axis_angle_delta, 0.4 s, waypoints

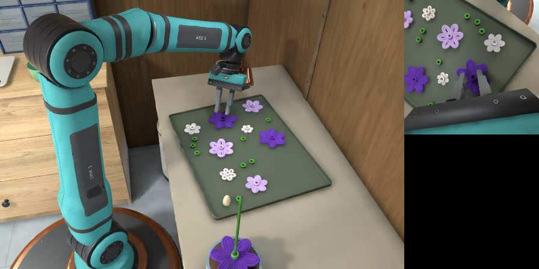R 533 164 57, -29 -31 -91, -71 70 -1, 25. Camera 129 -660 785, 28 68 -67, 93 -38 -1

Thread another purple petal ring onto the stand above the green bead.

position: 0.2 -0.1 -1.7; gripper: 2.1
